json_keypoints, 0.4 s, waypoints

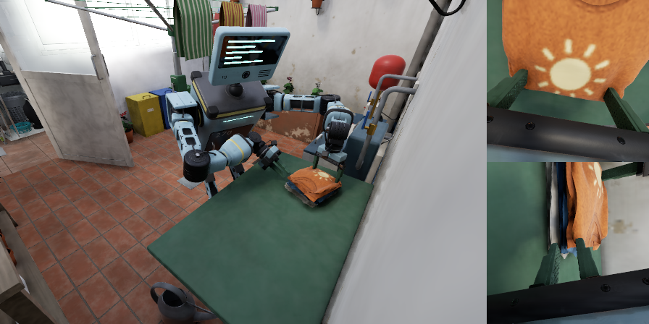R 491 65 839, 79 37 -50, 44 23 87, 24. L 586 221 843, 0 -1 -100, -100 -8 0, 110. Base. Camera 1061 -519 1409, -71 45 -55, 52 85 3
{"right": {"points": [396.5, 20.5, 898.0, 481.2, 60.0, 819.7, 500.3, 70.1, 857.5]}, "left": {"points": [585.9, 221.6, 963.2, 521.2, 215.2, 843.2, 650.7, 226.0, 843.2]}, "base": [0.0, 0.0, 0.000]}

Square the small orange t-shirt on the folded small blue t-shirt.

{"right": {"points": [395.4, 31.2, 891.8, 482.8, 64.6, 813.6, 502.9, 72.4, 851.6]}, "left": {"points": [585.8, 221.3, 961.7, 521.1, 214.9, 841.7, 650.6, 226.0, 841.7]}, "base": [0.1, 0.5, 0.000]}
